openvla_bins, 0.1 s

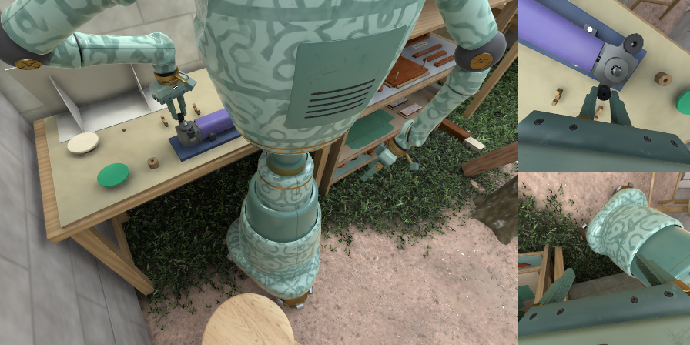R 418 -4 988, -45 60 66, -56 39 -73, 110. L -261 -193 851, 1 63 77, -68 57 -46, 23. Base. Camera 1408, -1 -64 -77

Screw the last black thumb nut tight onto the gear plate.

128 128 128 128 128 128 255 128 128 128 129 156 162 45 128 128 128
